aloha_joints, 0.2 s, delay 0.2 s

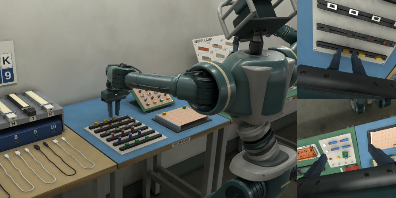R joints 122 77 -86 121 -64 116 -130, 311 -332 309, 0 0 -100, 0 100 0, 110. L joints 88 28 -102 60 -85 78 -149, 592 223 43, 0 0 -100, 0 100 0, 27. Torso joints 359. Base. Camera -688 1099 732, 71 -60 -37, -64 -77 3
[1.531, 0.490, -1.785, 1.041, -1.479, 1.356, -2.593, 0.25, 2.124, 1.335, -1.494, 2.103, -1.114, 2.018, -2.263, 1.00, 0.359, 0.000, 0.000, 0.000]

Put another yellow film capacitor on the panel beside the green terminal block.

[1.513, 0.479, -1.788, 1.021, -1.485, 1.340, -2.600, 0.25, 2.124, 1.335, -1.494, 2.103, -1.114, 2.018, -2.263, 1.00, 0.359, 0.000, 0.000, 0.000]
